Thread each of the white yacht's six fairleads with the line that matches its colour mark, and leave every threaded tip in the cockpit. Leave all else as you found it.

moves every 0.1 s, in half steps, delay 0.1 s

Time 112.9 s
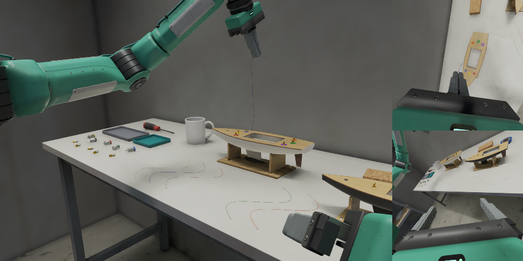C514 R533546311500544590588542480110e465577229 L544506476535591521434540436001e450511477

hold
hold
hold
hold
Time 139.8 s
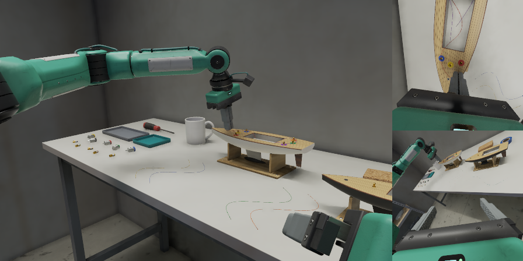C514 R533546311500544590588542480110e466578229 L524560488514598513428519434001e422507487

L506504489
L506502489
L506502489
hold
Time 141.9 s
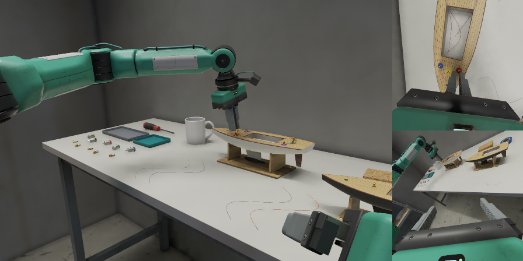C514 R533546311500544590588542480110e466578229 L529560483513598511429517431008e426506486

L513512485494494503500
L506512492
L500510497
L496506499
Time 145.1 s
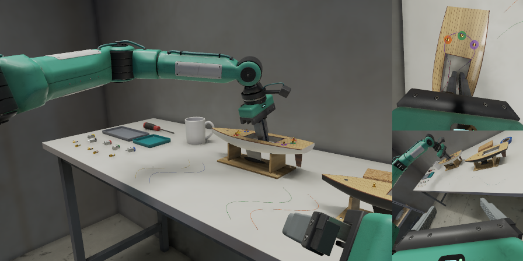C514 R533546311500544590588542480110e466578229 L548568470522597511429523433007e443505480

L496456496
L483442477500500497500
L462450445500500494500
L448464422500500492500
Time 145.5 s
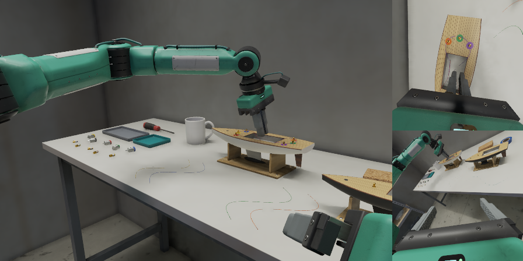C514 R533546311500544590588542480110e466578229 L546560467523597511430525433007e441503480

L441476412500500492500e462496515
L441482409499500490493e469494511
L440482408499502490500
L451486425499502493500
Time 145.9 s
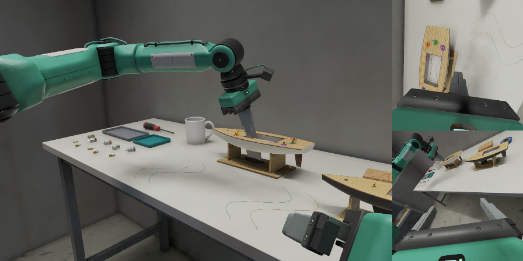C514 R533546311500544590588542480110e466577229 L533555448530595511431530434000e433503484

L471492456
L486496480
L490498487500500500500
L490496487
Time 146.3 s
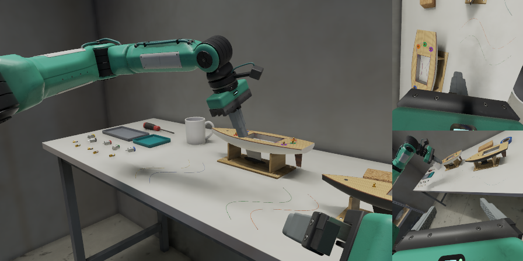C514 R533546311500544590588542480110e466578229 L528553440532594511432531434000e430503485

L490494484499500499500
L492494486
L492496486e506514500
L493496482501502499500e513532499
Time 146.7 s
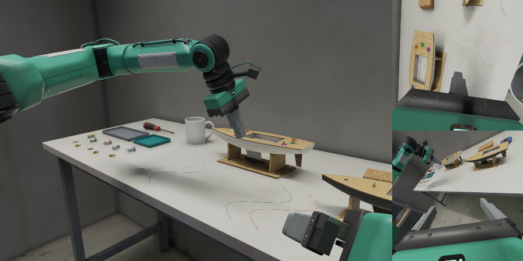C514 R533546311500544590588542480110e466578229 L526553438533594510432531434000e430503485

Re501500501 L492496480e513546499
Re503500503 L489496486e510554499
Re501500501 L487494493500498497500e507558499
L490492490500500497500e507554496
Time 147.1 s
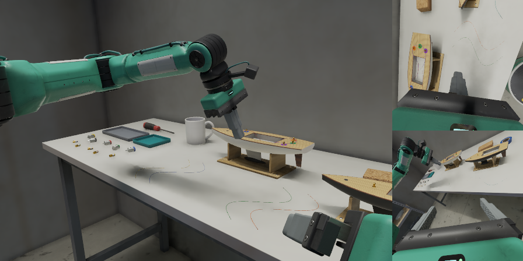C514 R533546311500544590588542480110e466578229 L524553434534594510432532434000e431512485

L492492486501502499500e513550493
L492496486501500499500e516550490
L489496483e520562486
L483492474500500497500e526580478
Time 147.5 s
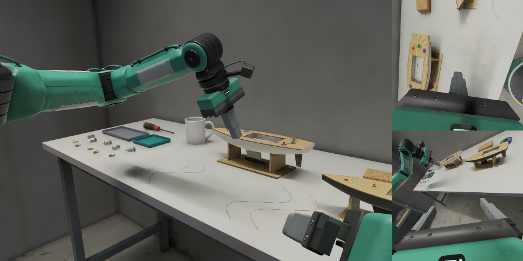C514 R533546311500544590588542480110e465577229 L523552432535593510432533434000e433523484

L478492466501500496500e529594469
L475492463501500496500e531590463
L475492463501500496510e531584461
L476492464500500497509e530574459
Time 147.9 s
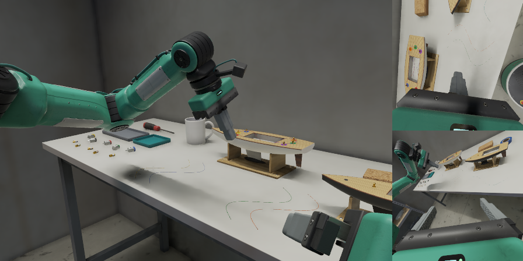C514 R533546311500544590588542480110e466577229 L518551426538592510433535434000e437541479

L476492467500500497500e529560461
L485494479e520538472
L493496490
hold
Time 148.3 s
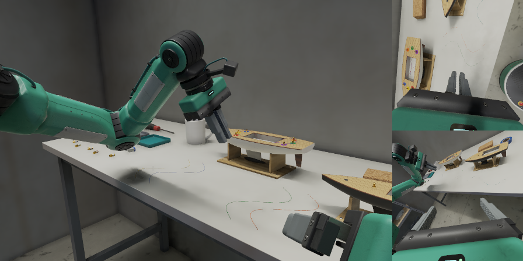C514 R533546311500544590588542480110e466577229 L514550421539591510434536434008e442553472

hold
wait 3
L499496496499502499500
L504492490499506496500
L509486483499512493500
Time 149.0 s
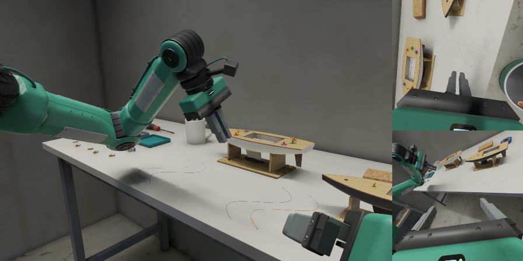C514 R533546311500544590588542480110e466577229 L514550420540591509434536434008e442553471

L514480475497516491500
L519474468497522489500
L523470461499526484500
L527466459500530480500
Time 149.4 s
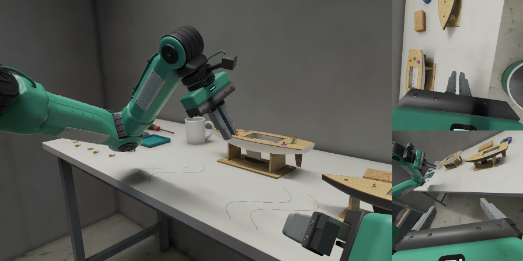C514 R533546311500544590588542480110e466577229 L518546415546589503429539442008e444554470

L531466463506532477500
L537470472513532473500
L544478482521530470500e506506494
L547488493533528468500
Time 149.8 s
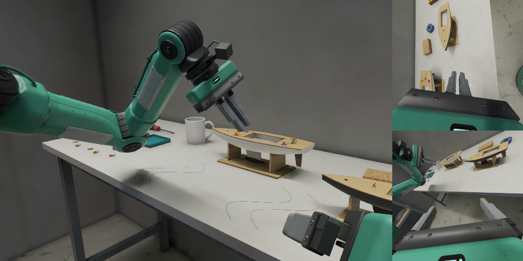C514 R533546311500544590588542480110e466577229 L525540408559580494425553461008e448554468

L550492499541528465500
L549490502550530462500
L545486500557532461500
L541482496565534461500e486496511
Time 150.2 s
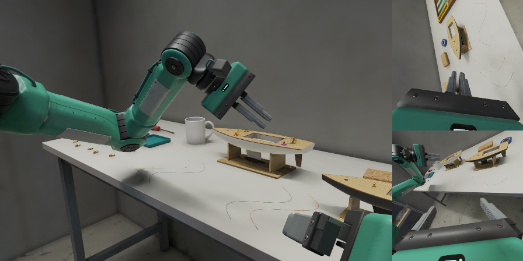C514 R533546311500544590588542480110e466577229 L536538407577564501436577496008e446553469

L538480490572536460500e486498508
L533480482581538460500e484498510
L523480472588538458500e483496511
L513482462594540458500e480492514
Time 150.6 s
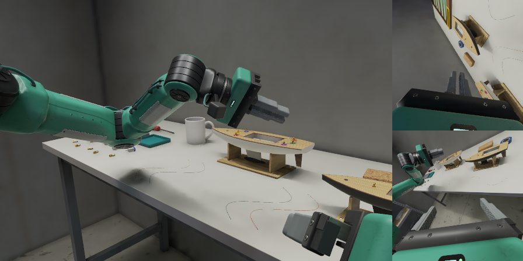C514 R533546311500544590588542480110e466577229 L545534405593536504467579552008e443552472

L509494449596542458500
L510518448587544465500
L512546455569544476500
L512560463560544483500
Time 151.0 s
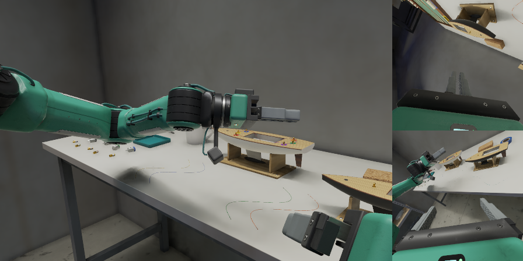C514 R533546311500544590588542480110e466577229 L548534396599508489508530595008e439550475

L505546462558546476500
L499498453560546461500
L492454443564548445500e507494499
L485436439568548435500e514496494
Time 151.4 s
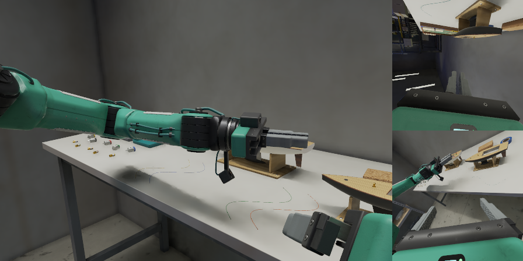C514 R533546311500544590588542480110e466578229 L549541387591500459540481590008e435547477

L474440439568546430500
L465454445567544428500
L458472452568544427500
L449488457567544426500e517496494
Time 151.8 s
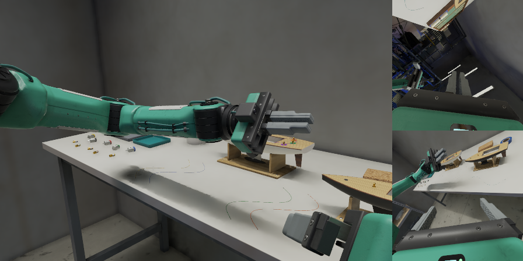C514 R533546311500544590588542480110e466577229 L545530374568488428539422549008e438545477

L434506458568546424500
L414528455574550424500
L401552460580552424500e511482500
L404568474578552428500e508486500
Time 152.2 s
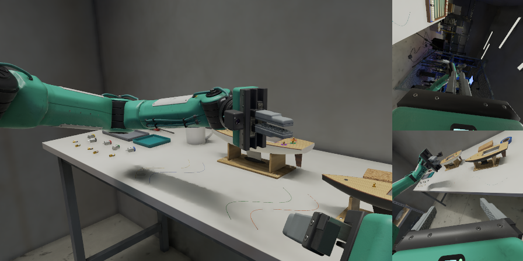C514 R533546311500544590588542480110e466577229 L531532365535503406493400494008e440542477

L421576497575548434500e506490500
L436578518575548440500e507486501
L452576536575546445500e508486500
L467570549573542451500e508484500
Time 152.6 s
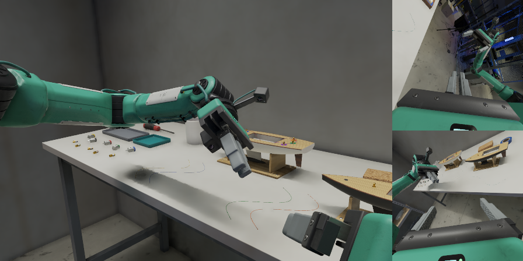C514 R533546311500544590588542480110e466578229 L514548364513544411439433458008e441539478

L478560561570538457500e507484501
L487548569567534462500e506488500
L495536572562530467500e506488500
L501526572558526474500e507490499
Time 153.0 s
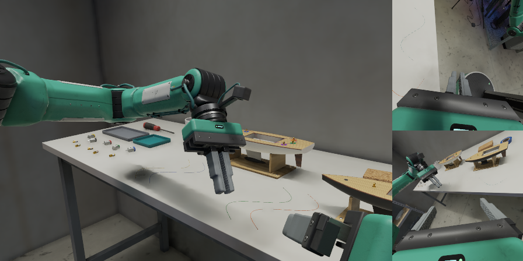C514 R533546311500544590588542480110e466577229 L509562377513579441411483458008e441536478

L504516572554522478500e507490499
L505504568550518479500e504494499
L505498562545516483500
L507494555540512486500
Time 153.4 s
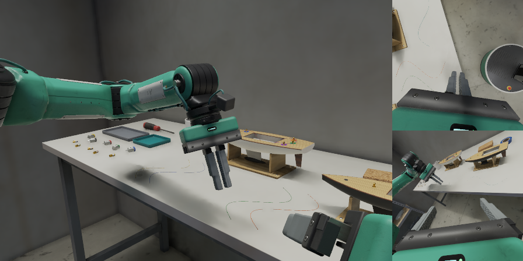C514 R533546311500544590588542480110e466578229 L510566393522594473405515474008e441533479

L505490548534508489500
L504490541528506492500
L503488534524506493500
L501490524520504494500e506504497
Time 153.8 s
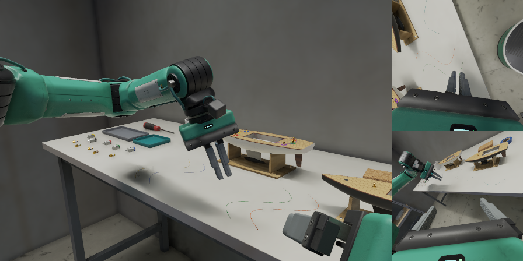C514 R533546311500544590588542480110e466577229 L512565404530595496405529487008e441531479

L500492517513502496500
L499496507507502499500
L499496501
hold
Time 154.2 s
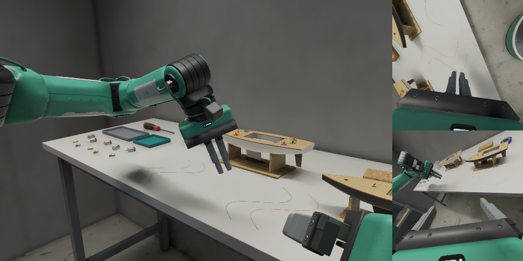C514 R533546311500544590588542480110e466577229 L513563408533594505406533492008e441531479

hold
L497512503499498507500
L497528506497498514500
L497546508497500523500
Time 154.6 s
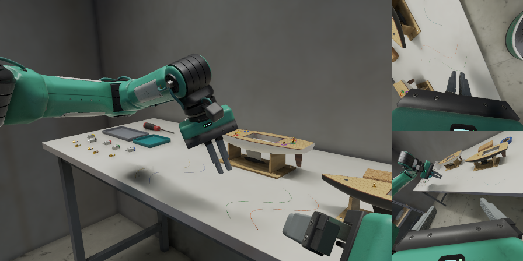C514 R533546311500544590588542480110e466577229 L513564408531595505405531492008e441531479

L496556510496500527500
L497560511496500530500
L497556511494500528500
L497540508496500521500
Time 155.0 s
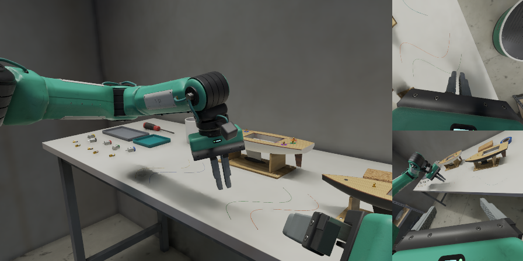C514 R533546311500544590588542480110e466577229 L512576410512599502401512491008e443535478

L496524504498500513500
L497510500500500506500
L499502499500500503500
hold
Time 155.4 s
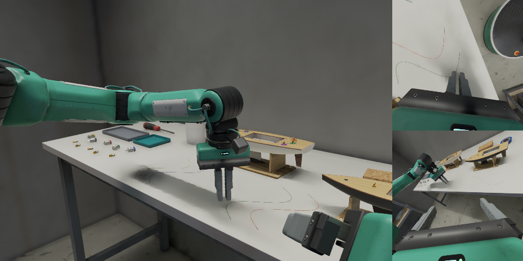C514 R533546311500544590588542480110e466577229 L512583412500600500400500491008e444537476

hold
L500506489504500499500
L503514477506502500500
L504518476506504500500
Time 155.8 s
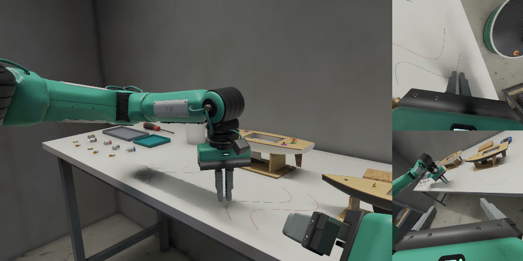C514 R533546311500544590588542480110e466577229 L512584411500600501400500491008e445537476

L504516482504502499500
L501514490
L499512496
hold
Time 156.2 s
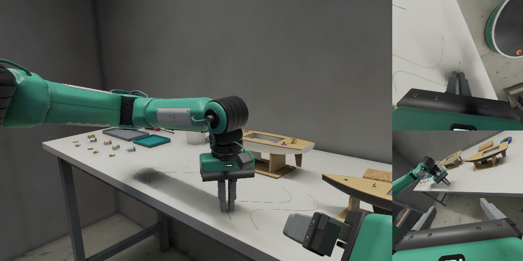C514 R533546311500544590588542480110e466577229 L513588407500600504400500493008e449540473

L499502499
hold
hold
L499502499492500500500
L499502499484500498500
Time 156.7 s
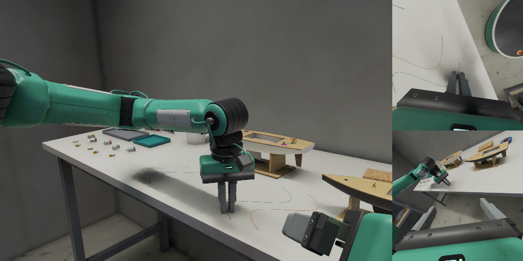C514 R533546311500544590588542480110e466577229 L513588407500600504400501493008e449540473

hold
L497500500496500499500
hold
hold
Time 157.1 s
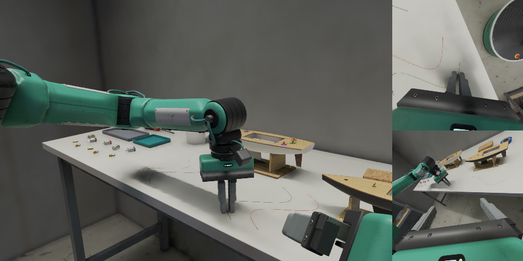C514 R533546311500544590588542480110e466577229 L514588407501600496400501493008e446540475

L499500499506500500500
L499500499508500500497
hold
L497498500503500500500
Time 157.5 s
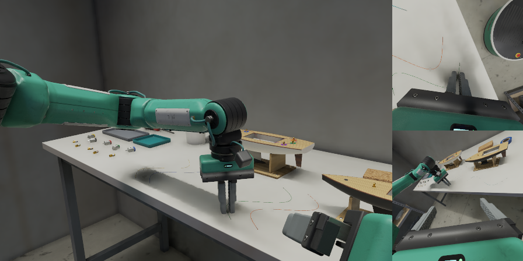C514 R533546311500544590588542480110e466577229 L514588407501600499400501493004e447540474

hold
hold
hold
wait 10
L501478501
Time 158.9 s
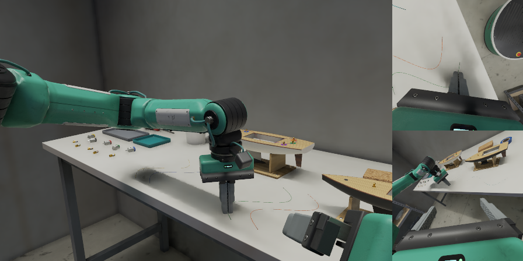C514 R533546311500544590588542480110e466577229 L513588407501600500400501493001e447540474

L507456504500500497500
L521434513501496493500
L535420524503492489500
L544412530503492486500
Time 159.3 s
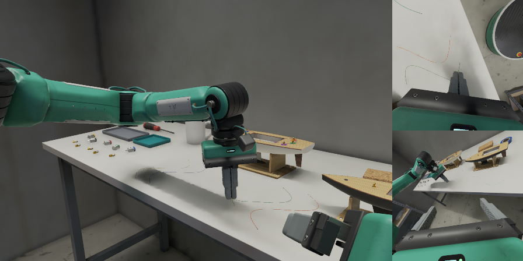C514 R533546311500544590588542480110e466577229 L517578410504600501401504491001e448538474

L545412531503492486500
L548408531503490483500
L546410530503490483500
L542410529503492483500
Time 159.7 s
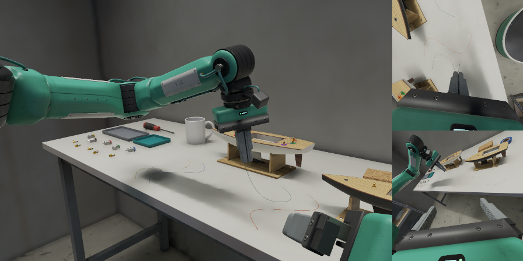C514 R533546311500544590588542480110e466577229 L527559417515599503403516484001e451532474

L538410527502492484500
L534406526503490483500
L531406526503490483500
L525410526502488482500e510456499
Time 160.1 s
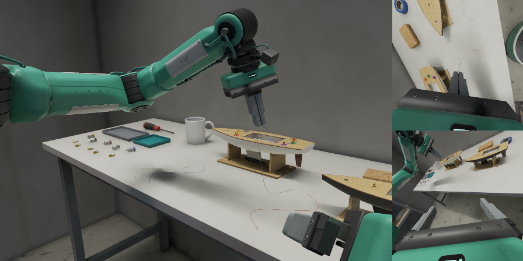C514 R533546311500544590588542480110e466577229 L536540423527596506406527478001e454526473

L518410530500486480500e496450507
L511410537500482483500e499458504
L508414542499480487500e500466500
Re500500503 L507422552497478491500e496460501
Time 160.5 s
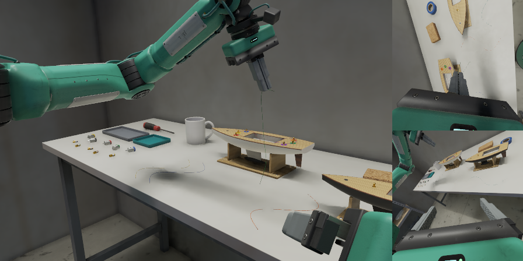C514 R533546311500544590588542480110e466578229 L540521430537592510414538468001e454516474

L504424561497478494500e494456503
L499442574497478497500e494474503
L501456581497478500500e494484503
L501470586499478499500e493488504
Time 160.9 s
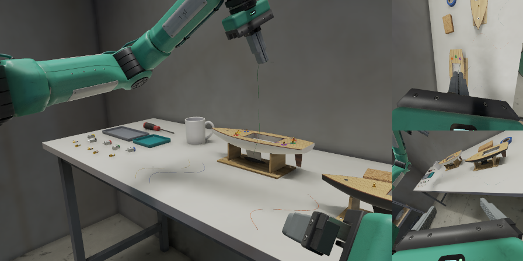C514 R533546311500544590588542480110e466577230 L541507445538591514421540453001e452509475

L499478585499478499500e489490506
L498484581499478499500
L498488572500480497500
L500490559501486499500
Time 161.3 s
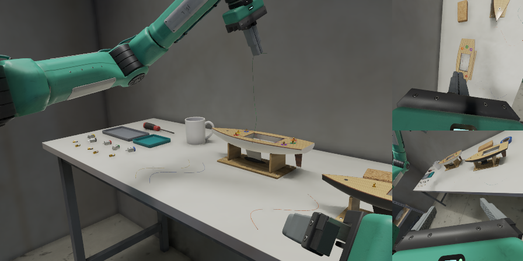C514 R533546311500544590588542480110e466578229 L542503463536592518430539440001e449507476

L500494548501492499500
L498498535500496500500
L497506523
L497516511
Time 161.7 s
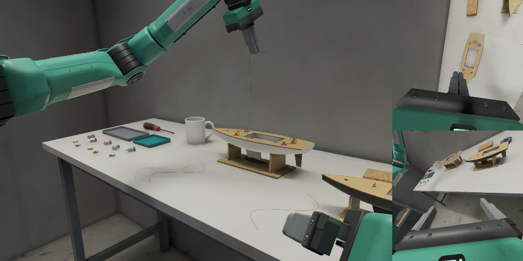C514 R533546311500544590588542480110e466578229 L543503473535592520434539436001e448506477

L497524506501500499500
L497524503
L500522497
L507528484
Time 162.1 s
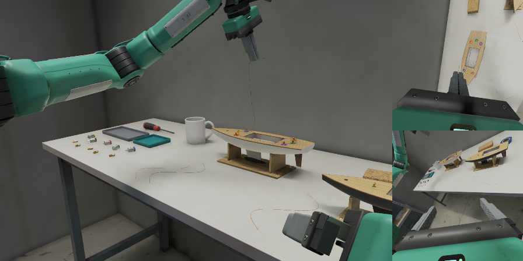C514 R533546311500544590588542480110e466578229 L543508475535591521434540436001e446508479

L520538472499500501500
L534554458496500501500
L543570449496500501500
L544576445494500500500
